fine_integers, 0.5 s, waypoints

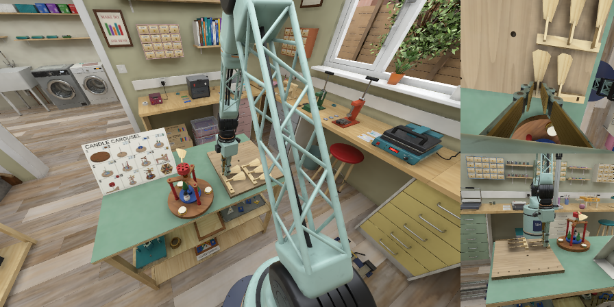R 656 -76 62, 0 4 -100, -100 0 0, 21. Base. Camera 56 174 758, 69 -32 -65, -42 -91 0
65575,-7631,6152,-22010,21998,479,2100,0,0,0

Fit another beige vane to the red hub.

65584,-7627,6139,-22016,22001,480,0,-3,-10,-2
